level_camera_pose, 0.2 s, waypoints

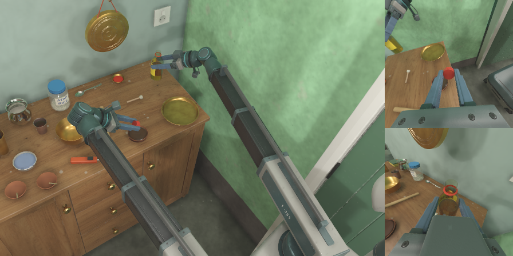R -19 1043 1180, -82 48 31, 35 0 94, 50. L -80 1072 858, 70 60 39, 44 7 -90, 27. Camera 2039, 10 78 62, 99 -13 0
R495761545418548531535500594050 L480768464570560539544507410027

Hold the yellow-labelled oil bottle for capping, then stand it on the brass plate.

R495757545419551530535500594046 L480764464568562538543508410000
